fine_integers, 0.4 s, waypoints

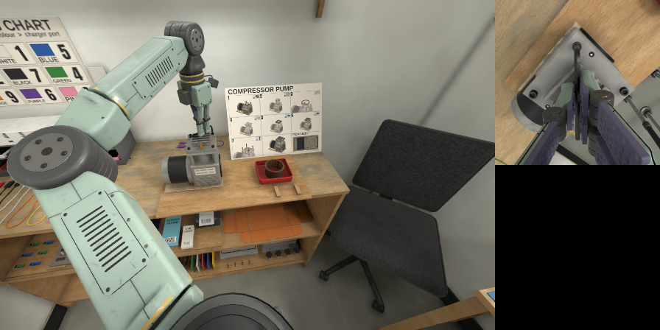R 789 23 225, 0 0 -100, -77 -64 0, 4. Base. Head -11 42. Camera 237 -17 552, 72 -14 -67, -20 -98 0
78873,2346,22519,28442,-13239,-24,377,0,0,0,-1976,7393

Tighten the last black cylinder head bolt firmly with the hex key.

79652,2907,22419,26862,-16308,1,4,16,4,0,-1972,7386
